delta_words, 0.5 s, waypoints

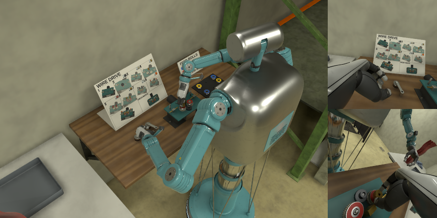R 108 1344 1295, 0 100 2, -40 2 -92, 9, tips 14 30 124, 16 64 125, 7 44 72. L -76 1304 1057, 34 67 66, 89 0 -46, 22, tips 15 -29 125, 24 -66 126, 6 -65 126. Base. Camera 1461, 0 73 68, 100 0 0

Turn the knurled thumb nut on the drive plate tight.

R right 1 down 1 near 1 tipnear 1 cw 49 tipleft 1 close 9t503513496i502485495m500500495 L left 1 tipaway 0 open 1t500500500i500499500m500500500 B500500500
